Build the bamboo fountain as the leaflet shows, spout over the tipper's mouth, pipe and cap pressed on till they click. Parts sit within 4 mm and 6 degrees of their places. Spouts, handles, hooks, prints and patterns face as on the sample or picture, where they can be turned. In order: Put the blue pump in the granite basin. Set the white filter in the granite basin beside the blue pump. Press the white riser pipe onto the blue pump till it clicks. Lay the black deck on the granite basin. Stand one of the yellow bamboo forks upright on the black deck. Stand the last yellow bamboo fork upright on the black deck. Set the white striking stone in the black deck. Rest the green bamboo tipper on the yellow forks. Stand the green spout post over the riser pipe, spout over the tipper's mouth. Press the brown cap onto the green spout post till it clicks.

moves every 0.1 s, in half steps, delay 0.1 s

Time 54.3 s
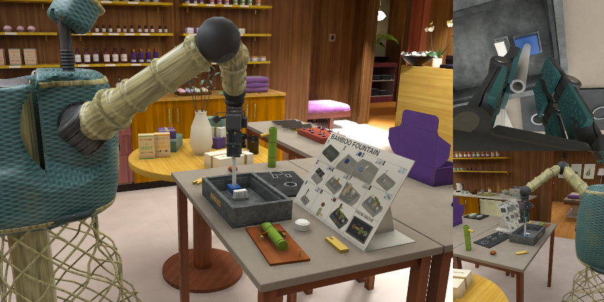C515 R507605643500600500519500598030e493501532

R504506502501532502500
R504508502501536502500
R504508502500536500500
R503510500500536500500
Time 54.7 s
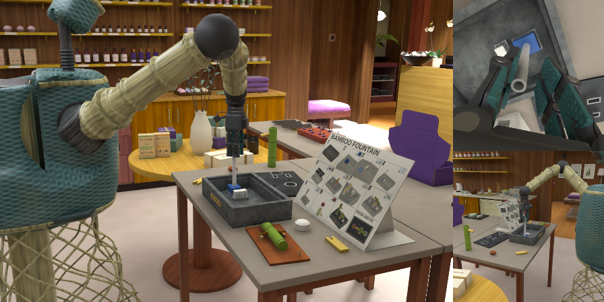C515 R508605643500600500542500591030e492499534

R501508502500528500500
R500500503500514500500
hold
hold
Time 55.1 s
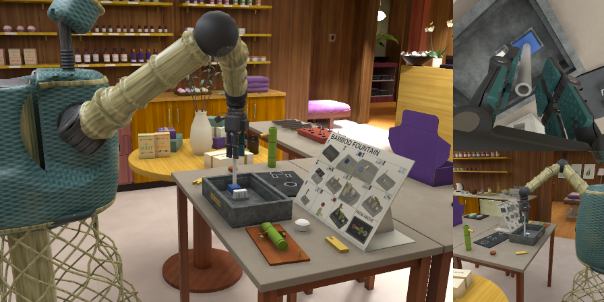C515 R508606643499600500553501584030e492497535

R500500500
R500490500500500500540
R500472500500500500540e494498487
R503450503500500500540
R509428508500502500540
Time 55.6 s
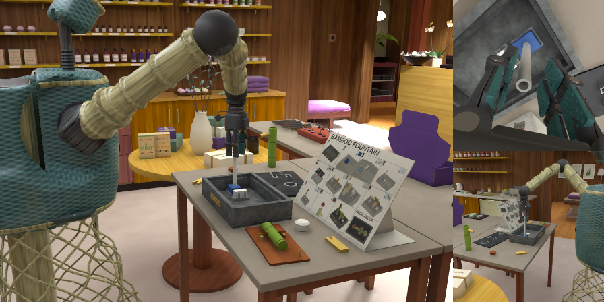C515 R508602643499600500553501584056e491497533

R528436526500508500535
R551470551500518500500
R571506566500526500500
R576526569500530500500
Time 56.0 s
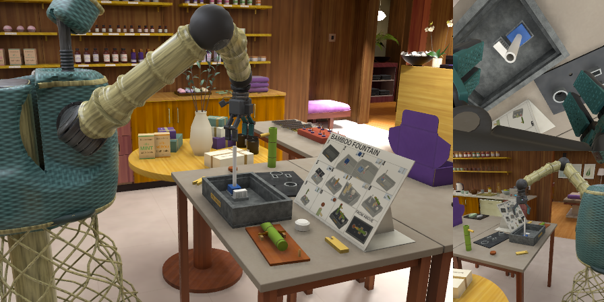C515 R516592651499600500561500579104e491494542

R574534566500532500500
R570536564500532497500
R571540566500534497500e530526579
R573542564502534499500
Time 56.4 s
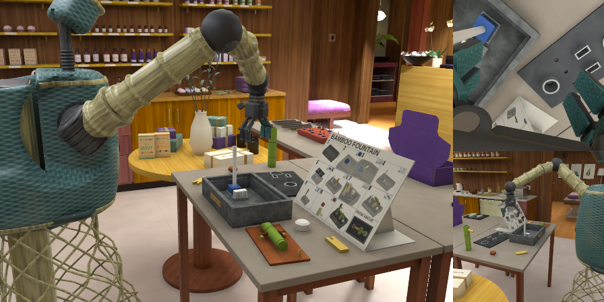C515 R534600666499600500580501560104e498497560

R571546563502534499500
R571548563500532497500
R569550563502532496500
R566554560502534496500
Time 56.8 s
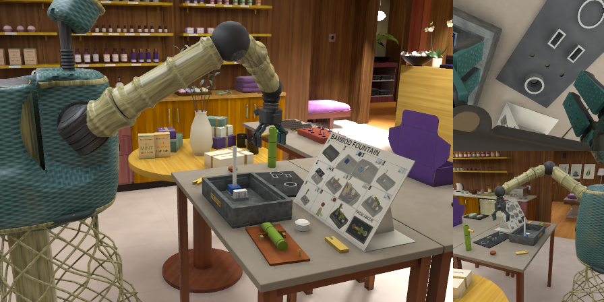C515 R547609678499600500591501542104e503506578

R558558550502532499500
R545558541502526499500
R532552528500522497500
R517542514500516497500
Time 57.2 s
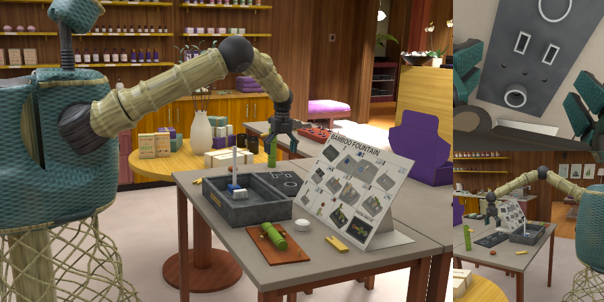C515 R559622689499600500598501519104e507515591

R507528505502510499500
R501512502502504499500
hold
hold
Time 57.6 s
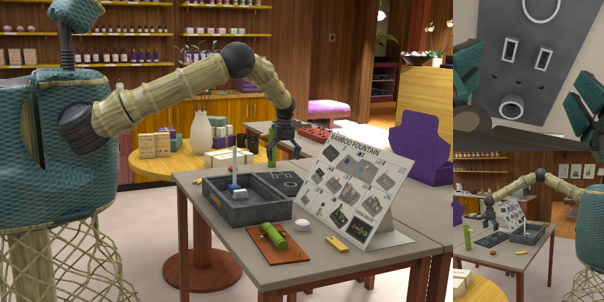C515 R560625689500600501599500515104e507517593

hold
R497518500
R496538501
R494558502500498500500
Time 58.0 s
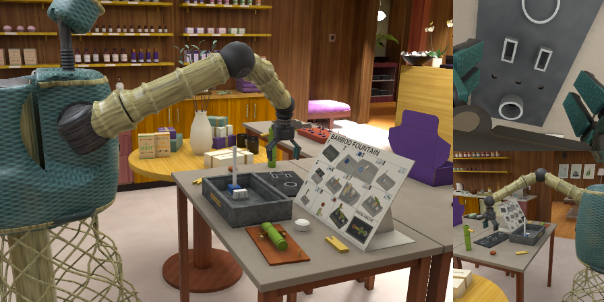C515 R560628690500600501599500515104e508519593

R497564503
R497566500
R500558500
R500544500
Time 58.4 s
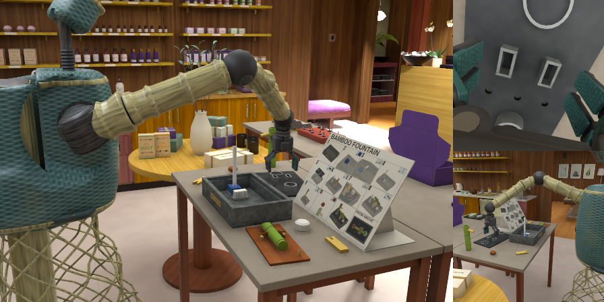C515 R559641690500600501599500516104e510526596

R500530500
R500514500
hold
hold
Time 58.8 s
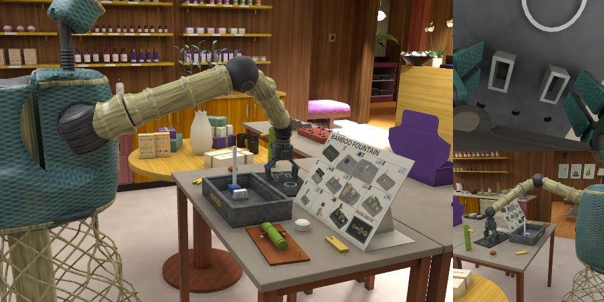C515 R559647690500600501599500516104e511528597

R498500501499498498460
R498500501499498498460
R500500500500500500460
R500500500500500500471
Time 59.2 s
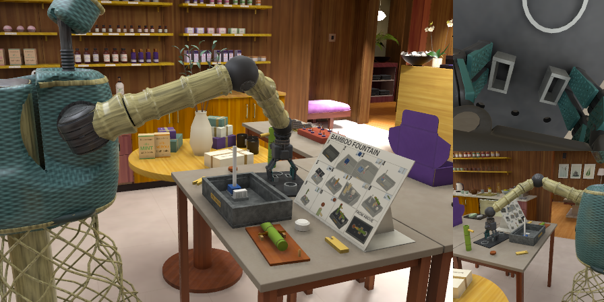C515 R559647690501600500599499517081e511528597

hold
R500500500
hold
hold
R500486500
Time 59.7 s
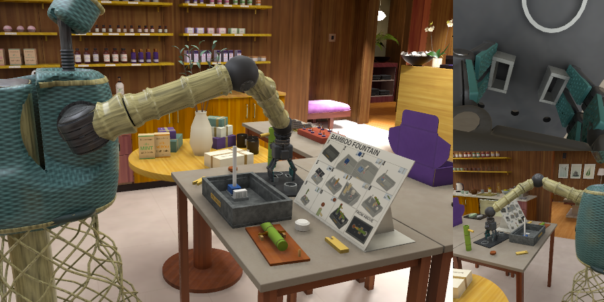C515 R559647690501600501599499517081e511528597

R500466500
R498436501500494500500
R497412500500486500500
R497408500500476500500
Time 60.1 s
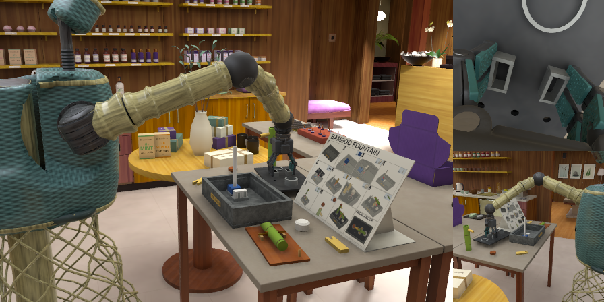C515 R559635690501600501598499522081e509522594

R497420500497468500500
R498434501497464500500
R500440500498462501500
R500444500500462500500
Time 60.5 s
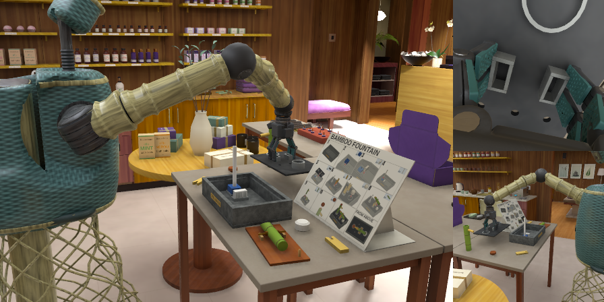C515 R559619690500600501587500550081e508517590

R499446498500464500500
R497448500500464500500
R496448498499464498500
R495446494499464498500
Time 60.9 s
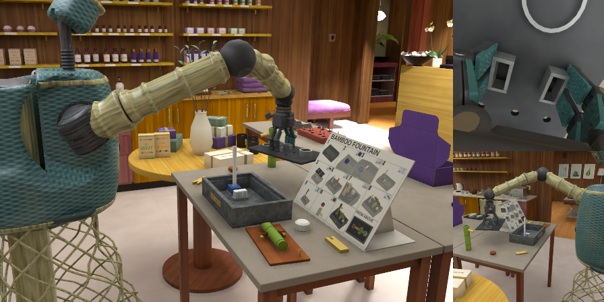C515 R559610690500600501572499570081e507515586

R495448491500464500500
R493448488500462500500
R490452485497462500500
R489452481497464500500
